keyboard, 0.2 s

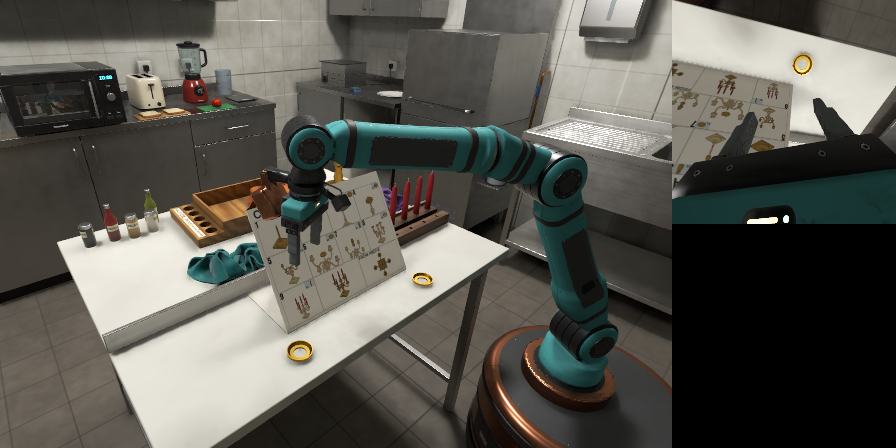R -54 428 692, -3 100 2, -41 0 -91, 78. Base. Camera 663, 1 47 88, 100 -2 0

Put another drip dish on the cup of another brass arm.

> a4 f45 s24 q1 l1
